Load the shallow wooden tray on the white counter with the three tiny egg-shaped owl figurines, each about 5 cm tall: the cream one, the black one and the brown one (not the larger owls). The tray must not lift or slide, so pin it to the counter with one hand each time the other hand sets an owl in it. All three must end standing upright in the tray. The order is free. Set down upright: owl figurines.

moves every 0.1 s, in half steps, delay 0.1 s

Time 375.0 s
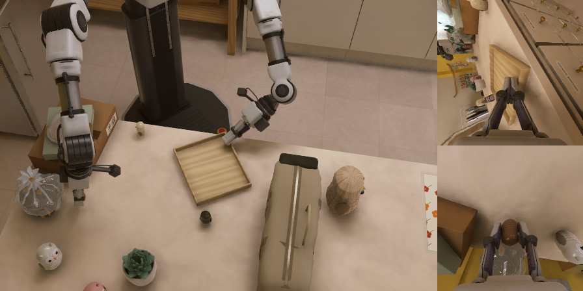C556 R403808418479598496518500402034e403720491 L506817469425552460545585527000e530755561

R503490503
hold
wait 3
R501498501
R503498500
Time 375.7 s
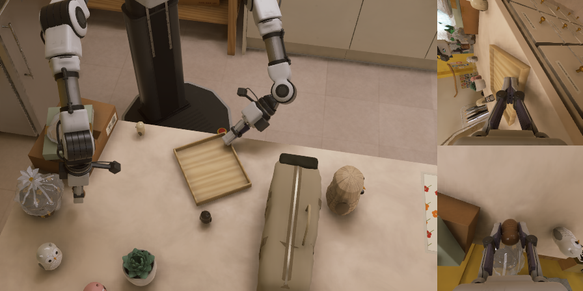C556 R404806418479598496518500402034e403720491 L506817469425552460545585527000e530755561

hold
hold
hold
R517498511500494500500 L500508508
R537498522500488500500 L500504508
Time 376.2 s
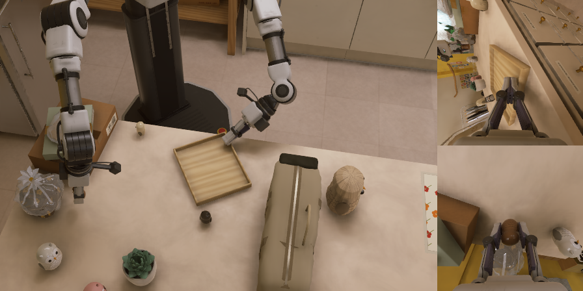C556 R404806418479598496518500402034e404720491 L506817469425552460545585527000e530755561

R569496535499478501500
R589496546500472500500
R603494554500468500500
R604496556501466499500
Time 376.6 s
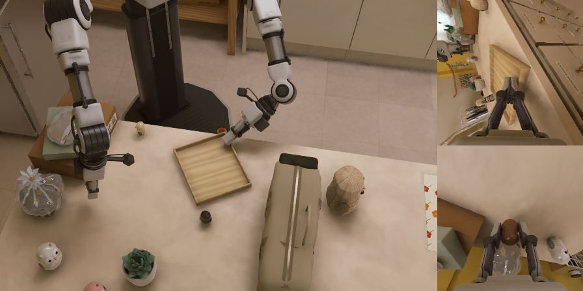C556 R415807423479597493530500405034e408714493 L506817469425553460545585527000e530754561

R606498557501464499500
R607498556500464497500
R606498557500466497500
R607496556501466499500
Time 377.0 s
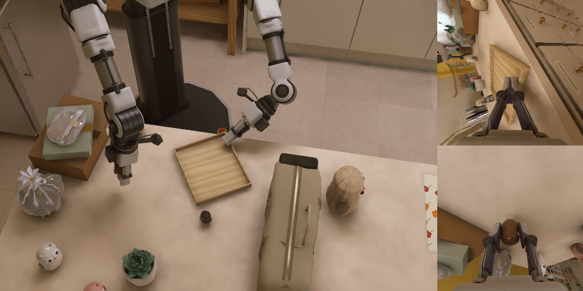C556 R434806433481597488551500414034e419706497 L506817469425553460545585527000e530754561

R607496556501464499500
R607498556501464499500
R604498556501464499500
R606498554501464499500
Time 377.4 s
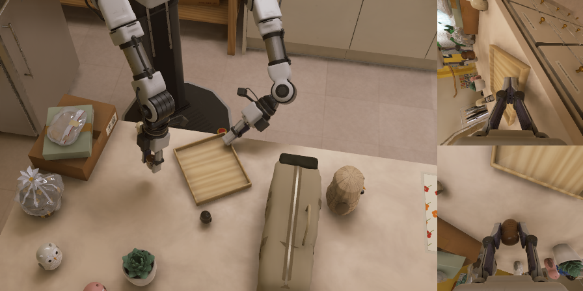C556 R457806444484597484571500430034e437700505 L506817469425553460545585527000e530754561

R609496554501464499500
R604500553501466499500
R587518545501472499500
R564540531500478497500
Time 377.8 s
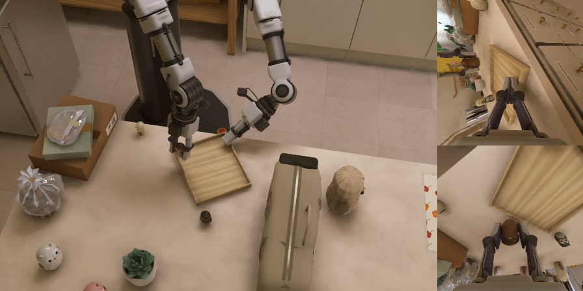C556 R474806452487597481584500445034e448699512 L506817469425553460545585527000e530754561

R534556513
R513558501500494497500
R500548497
R498532496
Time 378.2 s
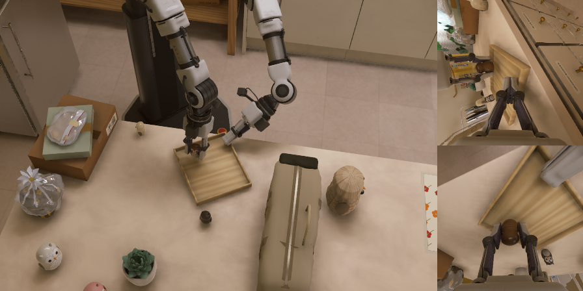C556 R482816456490598481589500454034e456707512 L506817469425553460545585527000e530754561

R500516500
R500506503499500501520
hold
hold
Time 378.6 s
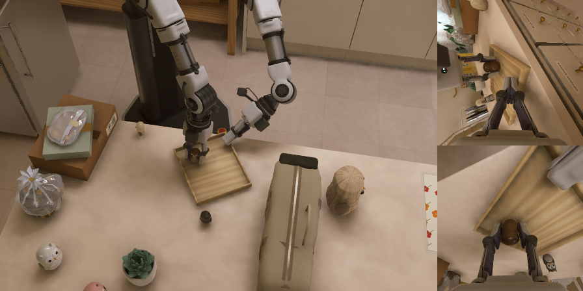C556 R482818455490598480589499454034e456708511 L506817469425553460545585527000e530754561

R501500501
hold
hold
R502478504
R502456507
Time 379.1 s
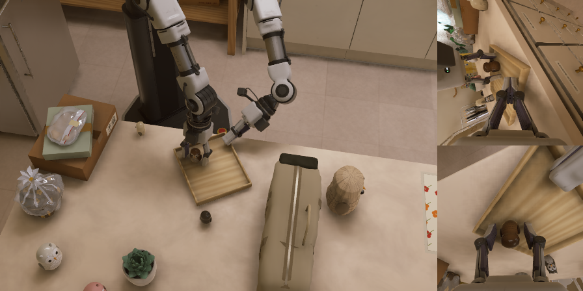C556 R482819455490597480589500454054e456708511 L506817469425553460545585527000e530754561

R497424514
R488408521503498500503
R464424532506486500500
R436458544510474498500
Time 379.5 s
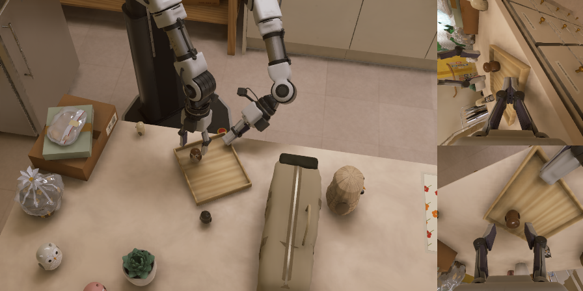C556 R480804458491598481590500457057e452696516 L506817469425553460545585527000e530754561

R413490553513464498500
R401502557516462498504
R395508560516460498500
R395510560516462498500
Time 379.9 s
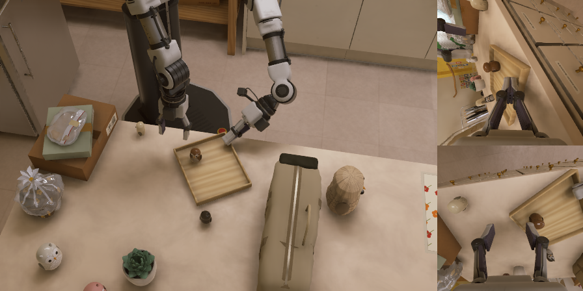C556 R464803467496599487597501476061e440688515 L506817469425553460545585527000e530754561

R397512562514462500500
R402510559514464500503
R420508548511470500500
R443506534508478500500
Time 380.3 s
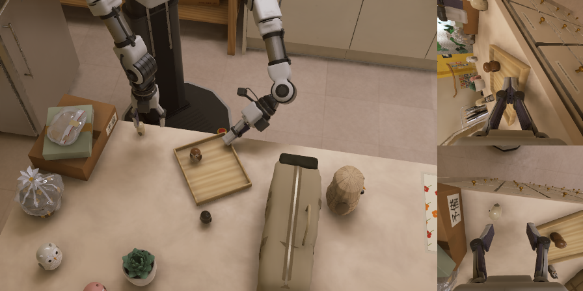C556 R444805479501600496600499503064e411685510 L506817469425553460545585527000e530754561

R471504519
R489502509
R499500504500500503500
hold
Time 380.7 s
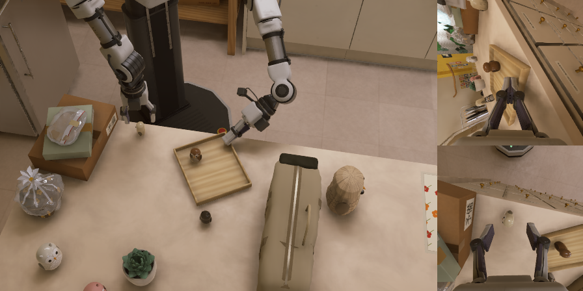C556 R440806481501600497600499508064e406686510 L506817469425553460545585527000e530754561

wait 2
R499498501
hold
R497498503
hold
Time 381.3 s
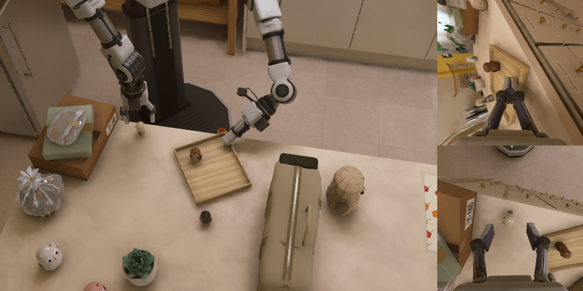C556 R440806481500600498600500508064e406686510 L506817469425553460545585527000e530754561

hold
hold
R501516501500500500497
R500534500500500500493
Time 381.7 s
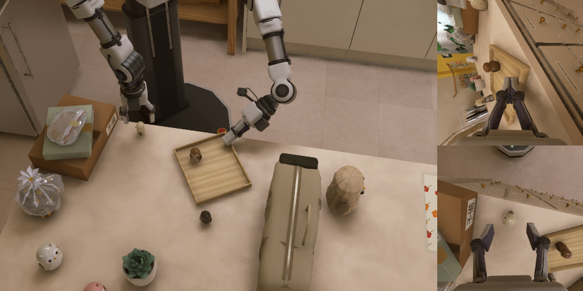C556 R440806481500600498600500508064e405686510 L506817469425553460545585527000e530754561

R499550501
R499554501499500501497
R500550503
R501540501
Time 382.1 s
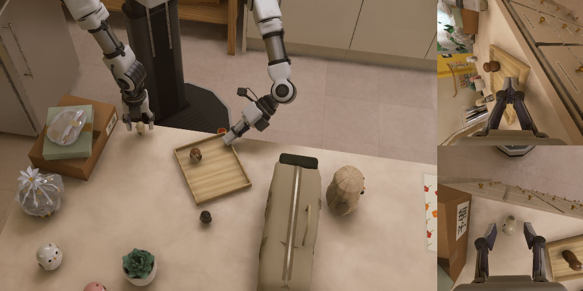C556 R439815480500600498600500508054e409691505 L506817469425553460545585527000e530754561

R501522501
hold
hold
R499498504500500500460
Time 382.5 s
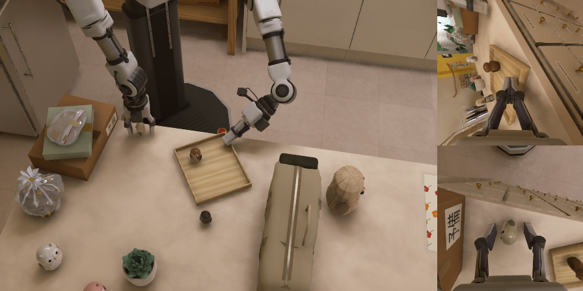C556 R440820480500600497600500508054e411695503 L506817469425553460545585527000e530754561

R499498504500500500460
R500500503500500500460
R500500503500500500464
hold
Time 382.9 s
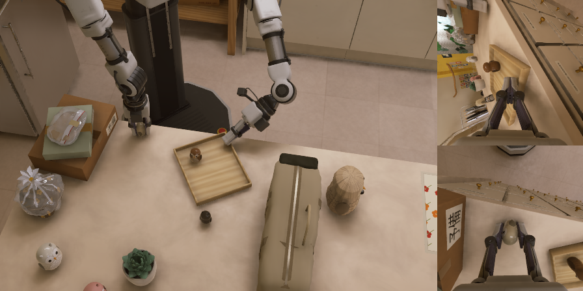C556 R440820480500600498600500508028e411695503 L506817469425553460545585527000e530754561

hold
R500498503
R500486503
R500470503
R500450506
R500436506
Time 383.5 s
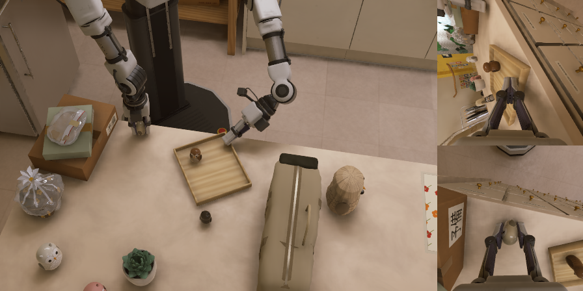C556 R440816480500600497600500508028e409692505 L506817469425553460545585527000e530754561

R502440504
R500456503
R500478503
R500490503500500500500
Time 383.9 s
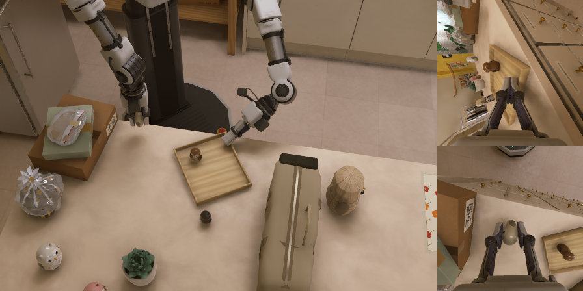C556 R440807481500600497600500508028e406686509 L506817469425553460545585527000e530754561

hold
hold
hold
R517492494500496500500
R538484484500492500500
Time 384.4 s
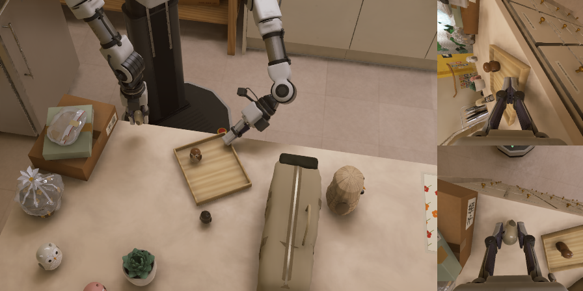C556 R440806481500600498600500508028e406686510 L506817469425553460545585527000e530754561

R567472467500486500500
R590466456500482500500
R602464448499478499500
R608468445499478499500
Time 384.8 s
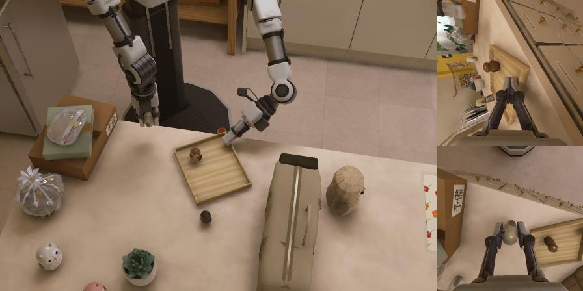C556 R450802475499600498599501516028e419684512 L506817469425553460545585527000e530754561

R611476445500476497500
R612488444500476497500
R612502444500476497500
R612516444497478497500
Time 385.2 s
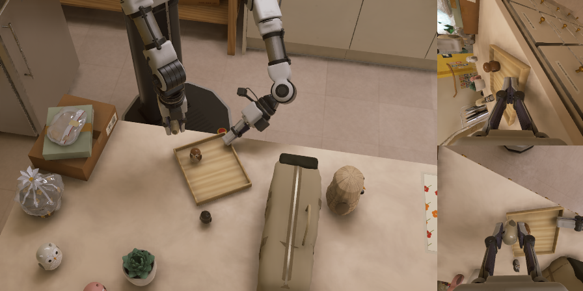C556 R470797464500600498595501530028e438689514 L506817469425553460545585527000e530754561

R609526447497478497500
R604534447499478499500
R591548454499480499500
R573560462499484499500
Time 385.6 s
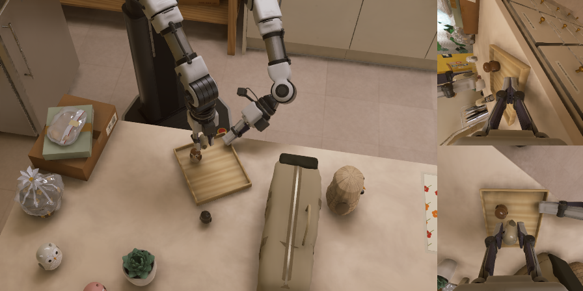C556 R491801454500600498590501544028e453705511 L506817469425553460545585527000e530754561

R543568478
R518568490
R501554499
R496538502
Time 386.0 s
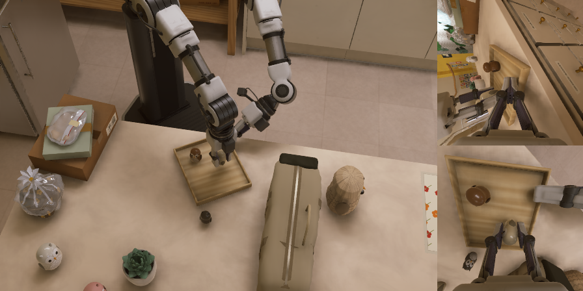C556 R501815448501600498586500551028e460724507 L506817469425553460545585527000e530754561

hold
R499508501500500500526
hold
R500500503
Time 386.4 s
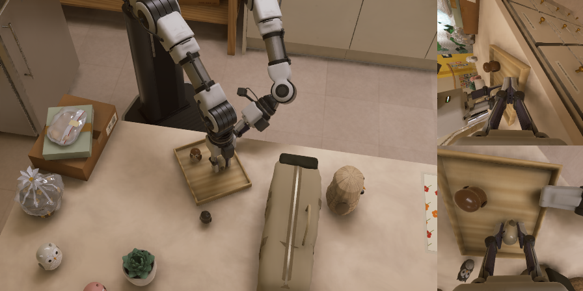C556 R501818448501600498586500550032e460726507 L506817469425553460545585527000e530754561

hold
hold
hold
R500480503
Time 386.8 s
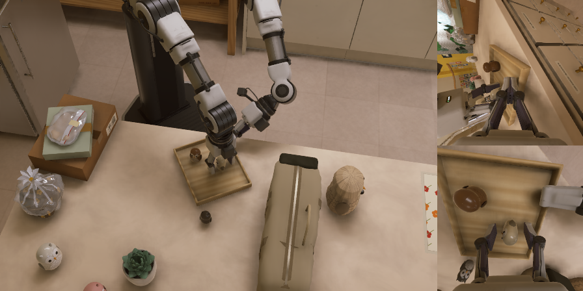C556 R501818448501600498586500550054e460726507 L506817469425553460545585527000e530754561

R499458501
R497428497
R494412492499500499503
R488426469490494493500
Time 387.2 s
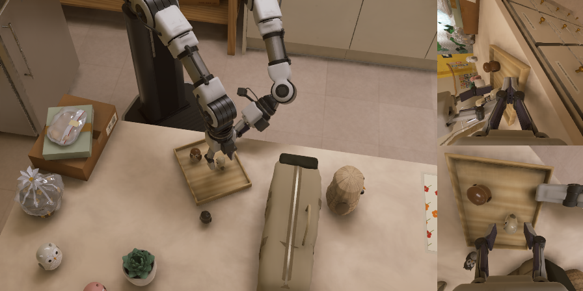C556 R500807447502600497586500550056e458719508 L506817469425553460545585527000e530754561

R480454445480490486500
R471486423474486481500
R467502410473484479504
R467510405471484478500
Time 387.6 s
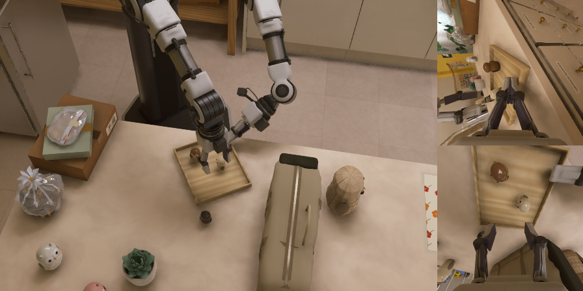C556 R497802436511598486583499556060e453715506 L506817469425553460545585527000e530754561

R468512406468484478500
R468512406468486478500
R470510410470486479503
R476508430477488484500
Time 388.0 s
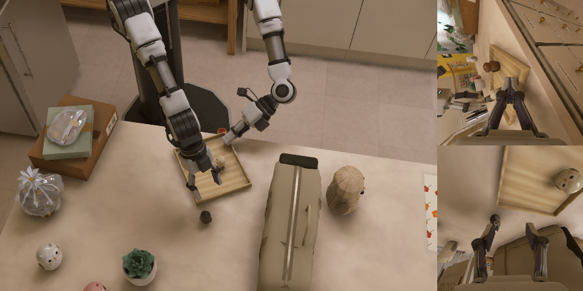C556 R490804418527592470576499565063e444720499 L506817469425553460545585527000e530754561

R483506451481492488500
R492502476
R497500492
hold
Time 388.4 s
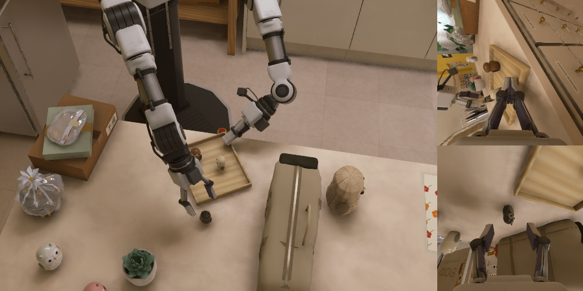C556 R487805409535586463573500568064e439726496 L506817469425553460545585527000e530754561

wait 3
R502498504
R503498506
hold
hold
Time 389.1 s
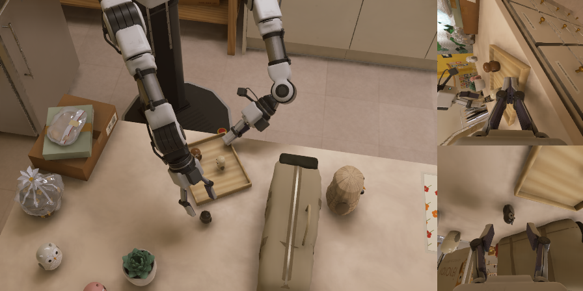C556 R488806409535586463573500568064e440725496 L506817469425553460545585527000e530754561

hold
R503516497500498500497
R505532491500498500493
R510550487
R512552487500500500497
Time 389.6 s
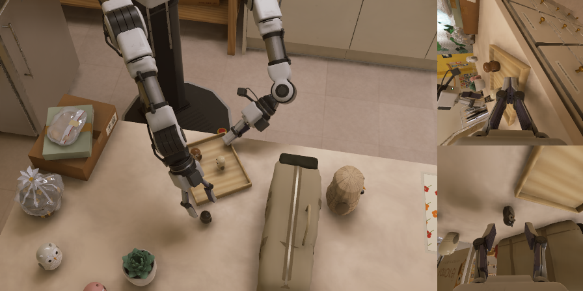C556 R488808408535586463573500569057e440729495 L506817469425553460545585527000e530754561

R511552491
R508542494
R504524498497500500500
R503508503
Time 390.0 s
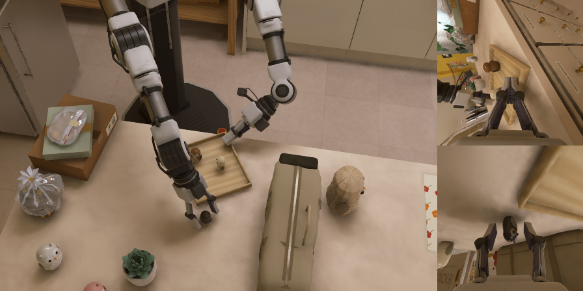C556 R490819405535587464573500569054e442746494 L506817469425553460545585527000e530754561

hold
R500496506500500500460
R499496507500500500460
R499498507500500500460
